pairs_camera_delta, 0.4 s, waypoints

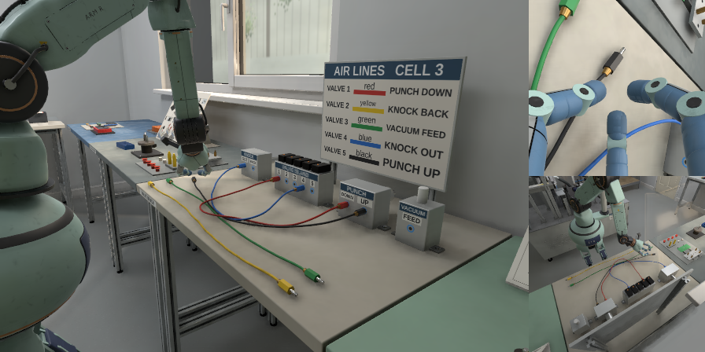R -223 -21 1123, -13 39 91, 80 -50 33, 22, tips 0 -19 146, 16 9 146, -17 10 146. Base. Camera 349, 0 -96 -28

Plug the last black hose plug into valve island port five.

position x=-11 y=+7 z=+11 rotation rx=+0.4 ry=-4.5 rz=-1.3 thumb thumb_x=+0 thumb_y=+0 thumb_z=+0 index index_x=+0 index_y=+0 index_z=+0 middle middle_x=-1 middle_y=+0 middle_z=+0 | base forward=+0 left=+0 turn_left=+0.0
